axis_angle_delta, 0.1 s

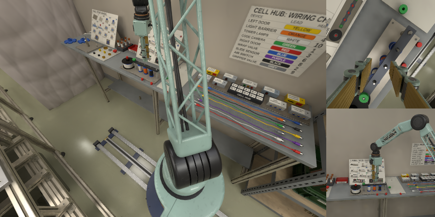R 646 -489 151, 1 0 -100, -45 89 -1, 45. Base. Camera 25 148 612, 37 -51 -77, -81 -59 0

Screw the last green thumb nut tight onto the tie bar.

position: -2.1 -0.4 0.0; rotation: 0.00 0.03 1.00 19.5
base: 0.0 0.0 0.0
